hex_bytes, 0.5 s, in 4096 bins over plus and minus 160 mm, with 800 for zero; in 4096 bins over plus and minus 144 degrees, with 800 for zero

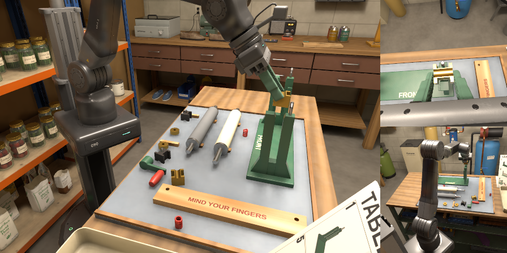R 196 211 562, 56 80 -19, -31 0 -95, 34. Base. Camera 468, -1 47 88, 100 1 0

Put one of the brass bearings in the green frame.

7A97FD8907FF815802B85800800800
